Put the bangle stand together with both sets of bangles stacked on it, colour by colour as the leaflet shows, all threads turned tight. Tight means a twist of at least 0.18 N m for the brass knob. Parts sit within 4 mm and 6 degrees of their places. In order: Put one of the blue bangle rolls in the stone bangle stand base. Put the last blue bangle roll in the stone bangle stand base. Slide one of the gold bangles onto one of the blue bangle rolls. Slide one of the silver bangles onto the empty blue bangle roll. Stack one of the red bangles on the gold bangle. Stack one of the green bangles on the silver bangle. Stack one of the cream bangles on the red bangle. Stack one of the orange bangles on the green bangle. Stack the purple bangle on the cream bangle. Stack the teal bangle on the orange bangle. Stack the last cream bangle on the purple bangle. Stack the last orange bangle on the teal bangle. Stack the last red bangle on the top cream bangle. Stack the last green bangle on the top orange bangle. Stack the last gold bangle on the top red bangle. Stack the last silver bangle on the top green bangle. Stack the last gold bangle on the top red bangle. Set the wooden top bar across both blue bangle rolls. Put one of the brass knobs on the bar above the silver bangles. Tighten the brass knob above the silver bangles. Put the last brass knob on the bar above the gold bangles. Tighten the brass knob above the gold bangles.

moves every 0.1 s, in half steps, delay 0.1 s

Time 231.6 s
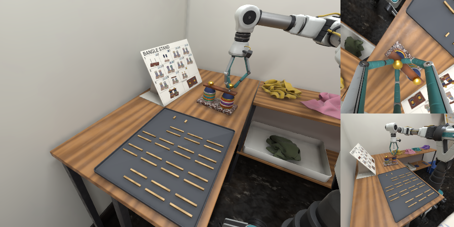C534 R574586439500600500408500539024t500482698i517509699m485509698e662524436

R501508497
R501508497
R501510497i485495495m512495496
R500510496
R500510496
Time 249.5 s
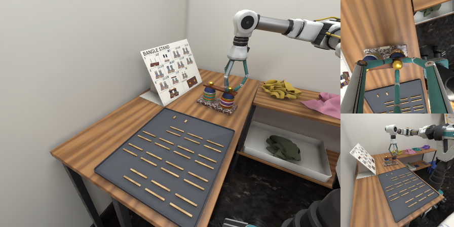C534 R574590440500600500534500406035t500476699i521513700m479512699e662528436

R498496496500338500500
R498496496500338500500
R500496496500338500500
R500498494500340500500
R500498496500340500500e506490500
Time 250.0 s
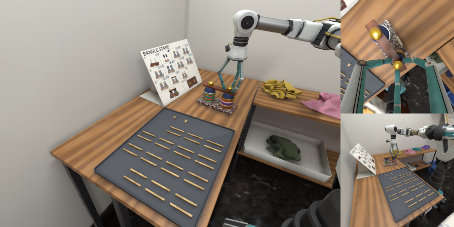C534 R574590439500600500599500490035t500476699i521513700m479512699e662528436

R500498496500340500500
R500496496500338500500
R502496495500338500500
R502498495500338500500
R503498497500340500500
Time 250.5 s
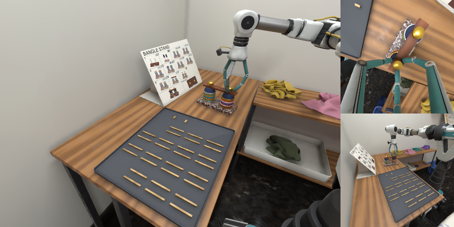C534 R574590439500600500553500585035t500476699i521513700m479512699e662527436

R503498497500340500500
R501496497500340500500
R501496497500338500500
R501496497500340500500i498498500m501499501
R502498499502358499500t500504501i495497500m504498501
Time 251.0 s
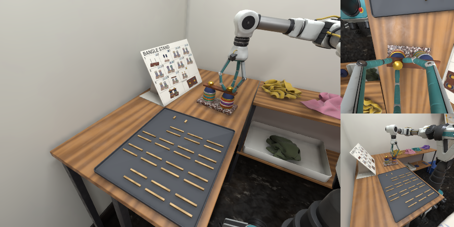C534 R574590439500600500448500585035t500476699i521513700m479512699e663527436

R502498499502384499500i495497500m504497500
R499498498502424499500t500505500i496497499m505497499
Rt500502499
R500496496499484498500t500506498i491494497m509496497
Rt500510496i485490494m516492494
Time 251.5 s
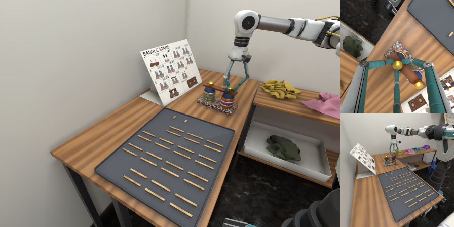C534 R574590439500600501407500538026t500481699i516511700m482509700e663527435

hold
R501496497m516493494
Rt500508498
R500496496500508500500t500510497i484488494m518493494
R500496496500532500500
R500496496501564502500
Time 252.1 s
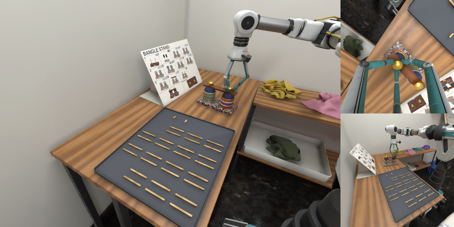C534 R574590439500600500408500538023t500483698i515510699m483508699e662527436

R500496496501604502500t500512496i481488492m520491493
R500496494500634500500t500513496i478488491m521489492
R498496494500650500500m520489492
R498496494500658500500
R498496494500660500500
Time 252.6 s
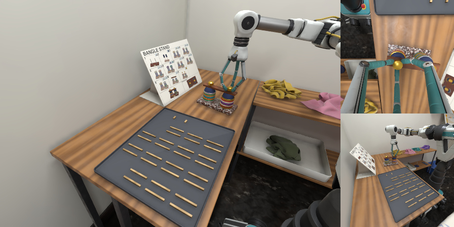C534 R574590439500600500461500592022t500483698i516510699m484508699e662527436

R498496496501662502500
R497496497500662500500
R497496497500662500500
R497496497500660500500
R497496499500660500500
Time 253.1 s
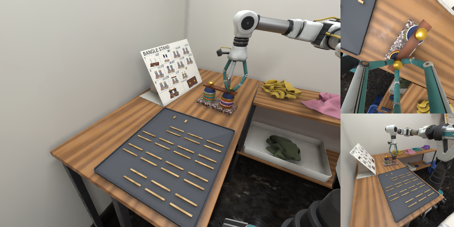C534 R574590439500600500565500576022t500483698i516510699m484508699e662528436

R499496498503660501500
R499496498503662501500
R499496498502662499500
R500496500500662500500
R500496500500662500500
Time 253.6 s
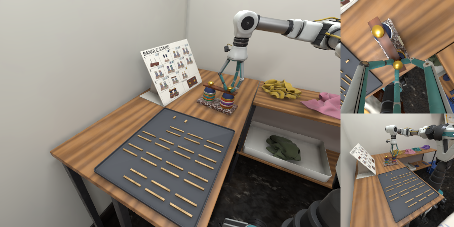C534 R574591439500600501597500475022t500483698i516510699m484508699e662528436

R502496499501662502500i477489491
R502496499501662502500
R502496499501662502500
R501496497500660500500
R503496497500660500500
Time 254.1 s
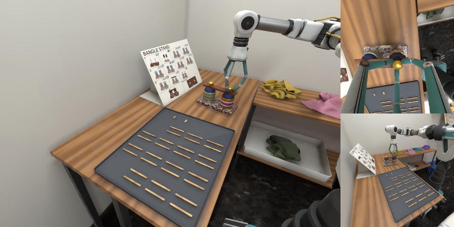C534 R574591440500600500521500402022t500483698i515510699m484508699e662527436

R503496497500660500500
R503496497500662500500
R503496497500662500500
R502496495500652500500t500508498i486493495m513494496
R502496495500630500500t500501500i498499500m502499500
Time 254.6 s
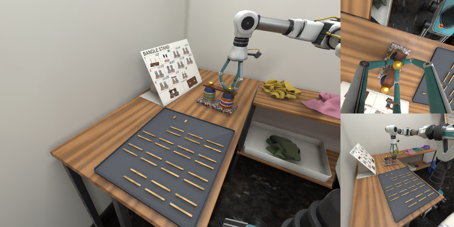C534 R574591440500600500422500438023t500483698i515510699m484508699e662527436

R500496496500588500500t500499500i501500500m499500500
R500496496500526500500t500499500i501501500m499500500
R501496497500464500500t500498499i501501499m499500499
R499498498500406500500t500498500i502501500m498501500
R499498498500370500500t500497500i502501500m498501500
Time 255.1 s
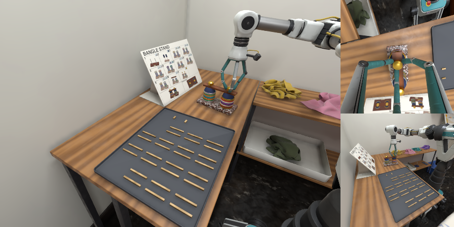C534 R574590439500600500406500467028t500481698i517512699m481509699e662527436

R499498498500350500500t500499500m499501499e503492501
R499496498500342500500t500499500i502501500m499501500
R497496499500340500500t500499501m499502500
R497496499500338500500t500498501
R497498497500338500500t500498501
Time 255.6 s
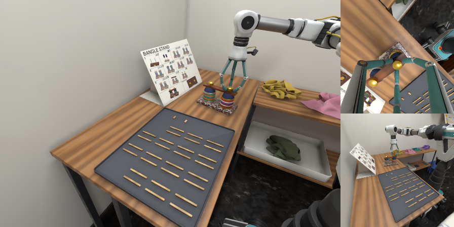C534 R574590440500600500480500402034t500478699i520513699m479511699e662527436

R498498496500338500500i501499500
R500498496500340500500t500499500
R500498496500340500500
R498496496500340500500
R498496496500338500500
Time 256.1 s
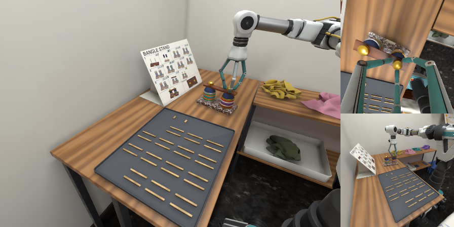C534 R574591440500600500579500438035t500476699i521512699m479512699e662527436

R498496496500338500500
R500498496500338500500
R500498494500340500500
R500498494500340500500
R500496496500340500500
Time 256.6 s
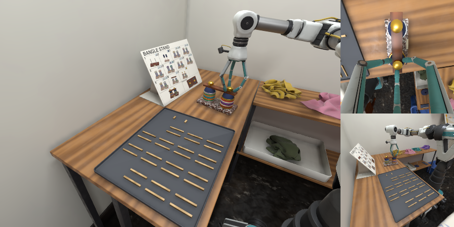C534 R574591439501600500590499543036t500476699i521512699m479512699e662528436

R503496497500338500500
R503496497500338500500
R503498497500338500500
R501498497500338500500
R501498497500340500500
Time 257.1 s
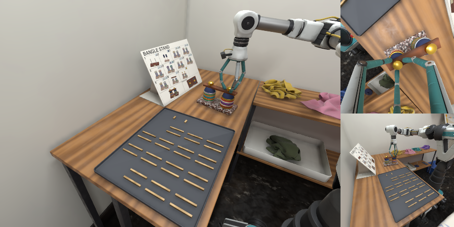C534 R574590439500600501501499600036t500476699i521512699m479512699e662527436

R501496497500340500500
R501496497499348498500t500504500i496498500m503499500
R501496497499370498500m504498500
R501498497500404500500t500504500i496498500
R501498497500442500500t500504500i496498500m504498500
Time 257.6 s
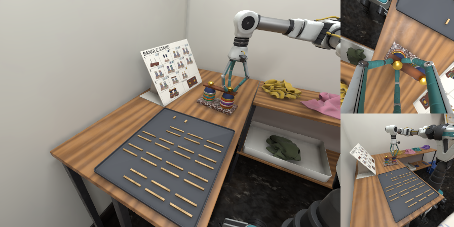C534 R574590439500600500415500552028t500480699i518510699m482510699e662527436

Rt500501499i497499499m502499499
Rt500505498i491494497m509496497
Rt500511496i484490493m517492494
Rt500514495i480487491m521490492
R501496497500502500500t500515495i479486491m522490492
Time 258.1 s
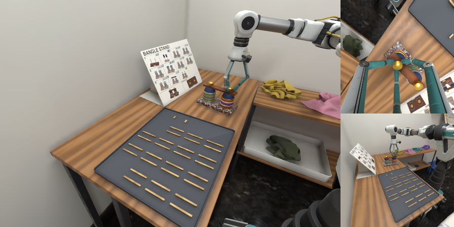C534 R574591439500600500407500536023t500483698i515510699m482508699e663527435

R501496497500520500500t500515495i478485490m524489491
R500496496500544500500
R500496496500580500500i477485490
R498496494500614500500i476487490m522489491
R498496494500638500500
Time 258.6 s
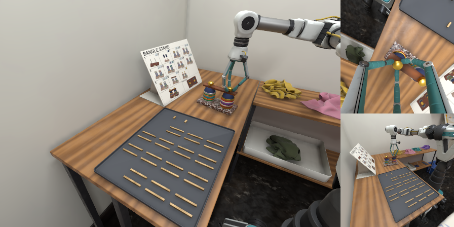C534 R574591439500600500420500560022t500484698i516509699m484508699e663527435

R498496494500648500500
R498496496500652500500
R498496496500652500500
R498496496502654499500
R498496496502654499500
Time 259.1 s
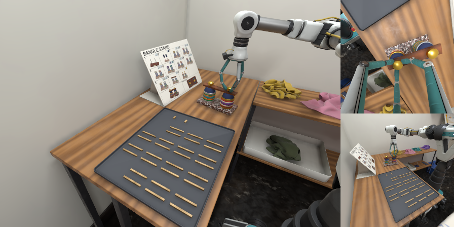C534 R574591439500600500509500600022t500484698i516510699m484508698e662528436

R497496497503654501500
R497496499501654502500
R499496498501654502500
R499496498500654500500
R499496498500642500500
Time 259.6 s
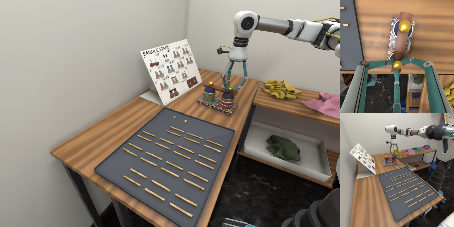C534 R574591439500600500591500541022t500484698i516510699m484508698e662528436

R499496498500628500500
R499496498500608500500
R499496498500590500500i475488490m522488491
R499496498500578500500
R501496497502572499500
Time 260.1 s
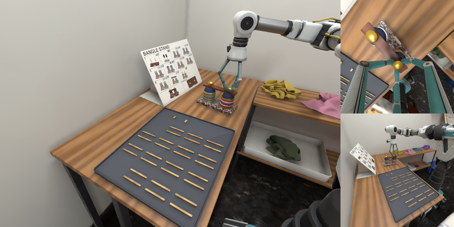C534 R574591439500600500593500462022t500484698i516510699m484508698e662528436

R501496497503570501500
R501496497502570499500
R501496497500568500500
R501496497500568500500
R501496497500568500500
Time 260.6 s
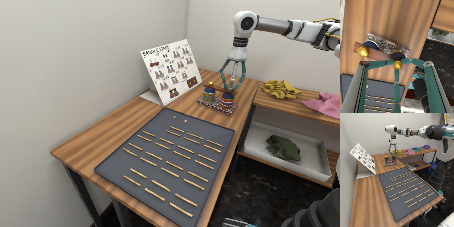C534 R574591440500600500564500423022t500484698i516510699m484508698e662528436

R501496497501570502500
R501496497500570500500
R502496499500570500500i474490490m521487491
R502496499500570500500
R503496497500570500500
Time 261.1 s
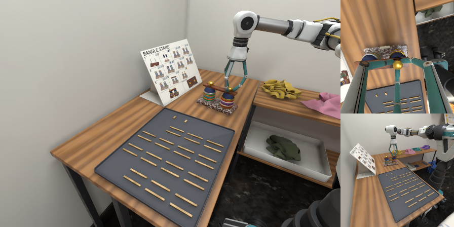C534 R574591440500600500522500402022t500484698i517508699m485509698e662528436

R503496497500570500500i473492490m519485491
R503496497500568500500
R503496497500558500500t501515495i472494490m518483492
R503496497500544500500
R503496497500534500500t501515495i471495490m516482492
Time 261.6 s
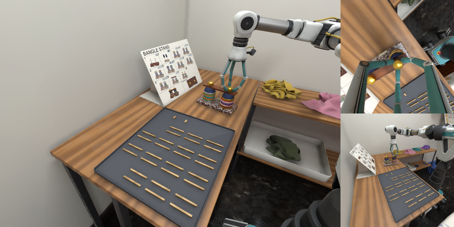C534 R574591440500600500478500403022t500484698i518507699m486510698e662528436

R501496497500488500500t501515495i470496490m516481492
hold
Rt501515495i469497489m515481491
hold
hold
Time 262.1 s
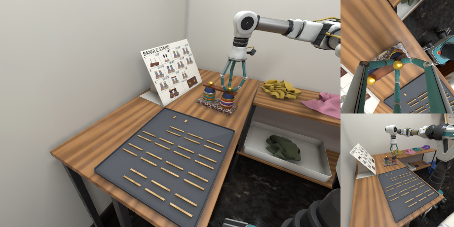C534 R574591440500600500480500402022t500484698i517509699m485508698e662528436

Rt501507498i485497496m509491497
Rt500499500i500499500m501501500
Ri501500500m500501500
Rt500498500i501501500m499501500
Rt500498500i501502500m499501500
hold
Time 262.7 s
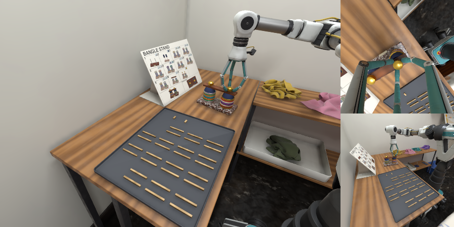C534 R574591440500600500480500402027t500481698i520510700m483510699e662528436

R500492496t500495500i504503500m496503500
R500480496t500488501i508505500m490506500
R500456496t500483501i512508500m486508500
R501426491t500485501i512508500m487507500
R503406477i508505500
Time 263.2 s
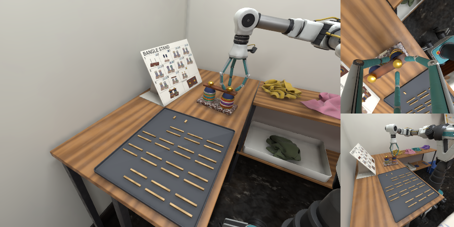C534 R574587440500600500480500402057t500465699i530517700m470517699e662528436

R507394454
R515400431t500498500m498501500
R518410417t500499500
R519430421
R514450436
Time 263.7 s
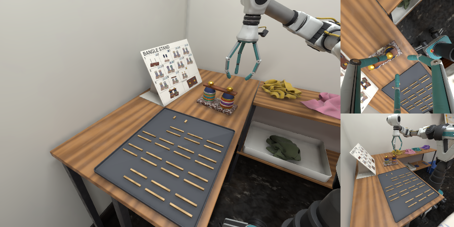C534 R576568429499600500480500402069t500459699i536521700m464520699e658529437

R510468457
hold
hold
hold
hold
hold
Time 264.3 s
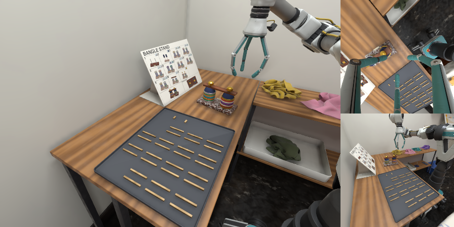C534 R578563423500600500480500402069t500459699i536521700m464521699e655531438

hold
R498496496
R498496494
hold
hold
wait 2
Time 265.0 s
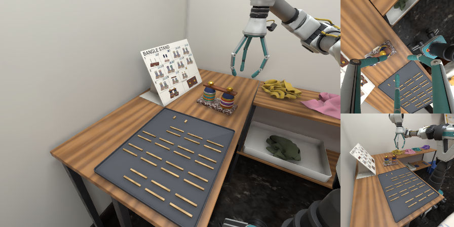C534 R578563423500600500480500402069t500459699i536521700m464521699e655531439

hold
hold
hold
hold
hold
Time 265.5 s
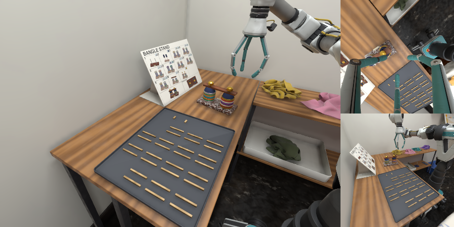C534 R578563423500600500480500402069t500459699i536521700m464521699e655531439

hold
hold
hold
hold
hold
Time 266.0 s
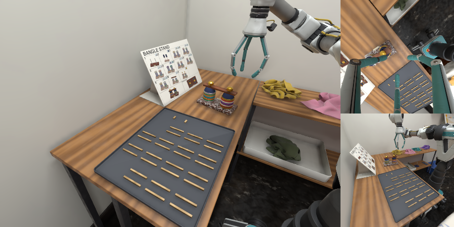C534 R578563423500600500480500402069t500459699i536521700m464521699e655531439

done
